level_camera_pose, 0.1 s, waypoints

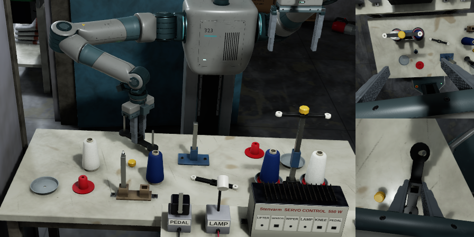R -111 1116 1753, 0 100 -1, 66 0 75, 29. L 384 631 1554, 0 100 0, -100 0 -9, 128. Base. Camera 1169, 2 50 86, 100 -4 0
R472779688500600499566500575029 L596658638500600500400500491128 B500500500

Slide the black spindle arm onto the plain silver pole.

R481766686500600500558500581019 B500501500
